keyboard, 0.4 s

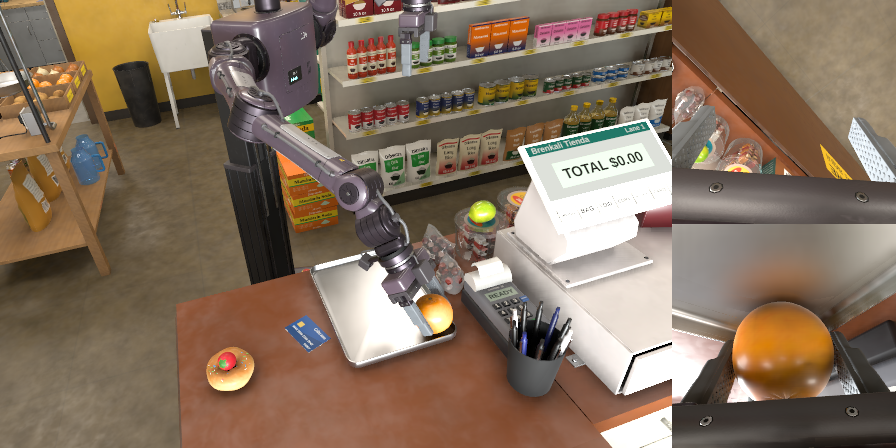R 139 662 657, 48 82 -31, 54 0 84, 72. L 168 328 1167, 0 100 0, 46 0 89, 110. Camera 698, -4 55 83, 100 8 0

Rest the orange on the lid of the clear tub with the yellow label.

R> r11 x3
